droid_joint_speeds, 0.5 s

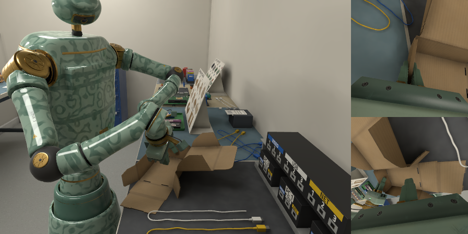R joints 45 30 -34 101 109 -117 83, 480 -131 922, 0 48 -88, 1 -88 -48, 0. L joints 80 30 -113 122 51 -99 140, 437 101 845, 62 -1 -79, 1 -100 1, 9. Torso joints 327. Base. Camera 748 -819 1340, -30 89 -34, 94 33 2

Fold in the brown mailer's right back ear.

[0.24, -0.38, 0.10, -0.94, -0.28, 0.13, -0.64, 1.00, 0.00, 0.00, 0.00, 0.00, 0.01, -0.01, 0.00, 0.96, -0.002, 0.000, 0.000, 0.000]
